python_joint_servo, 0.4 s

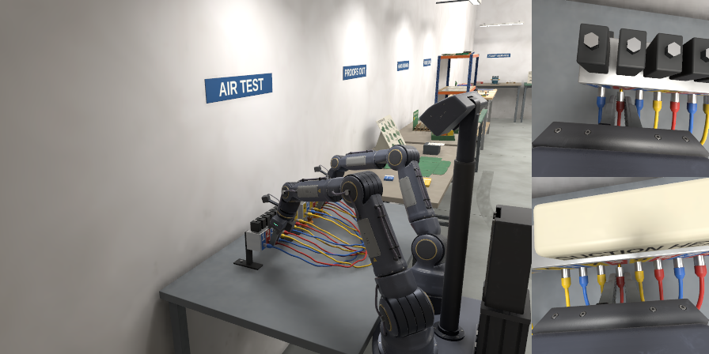R joints 10 25 -17 72 2 55 -27, 569 -440 108, 41 3 -91, -2 -100 -4, 13. L joints -49 44 -29 74 -8 52 29, 576 -24 108, 41 -4 -91, -1 -100 4, 13. Torso joints 433. Base. Camera -114 1181 746, 49 -83 -27, -86 -50 -4
right.servo_j([0.174, 0.428, -0.289, 1.252, 0.027, 0.962, -0.464])
right.gripper.move(0.013)
left.servo_j([-0.862, 0.775, -0.510, 1.288, -0.135, 0.913, 0.514])
left.gripper.move(0.013)
torso.move(0.433)
base.move(0.000, 0.000, 0.000)

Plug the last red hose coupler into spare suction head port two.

right.servo_j([0.289, 0.510, -0.224, 1.106, 0.196, 1.088, -0.517])
right.gripper.move(0.000)
left.servo_j([-0.749, 0.736, -0.429, 1.316, -0.034, 0.792, 0.445])
left.gripper.move(0.000)
